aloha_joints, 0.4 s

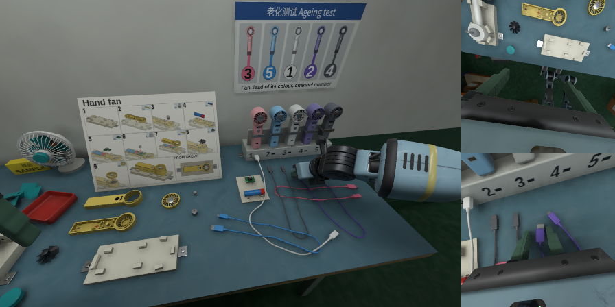R joints 123 55 -107 103 51 -51 64, 636 -299 16, 62 2 -78, 4 -100 0, 32. L joints 151 69 -88 128 118 -106 64, 356 300 236, 0 0 -100, 0 -100 0, 110. Torso joints 338. Base. Camera 222 -9 451, 79 -8 -61, -10 -99 0
[2.642, 1.197, -1.528, 2.240, 2.058, -1.851, 1.120, 1.00, 2.146, 0.956, -1.875, 1.805, 0.894, -0.893, 1.116, 0.30, 0.338, 0.000, 0.000, 0.000]

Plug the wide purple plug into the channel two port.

[2.642, 1.196, -1.528, 2.240, 2.058, -1.851, 1.120, 1.00, 2.123, 0.915, -1.846, 1.810, 0.834, -1.036, 1.317, 0.30, 0.338, 0.000, 0.000, 0.000]
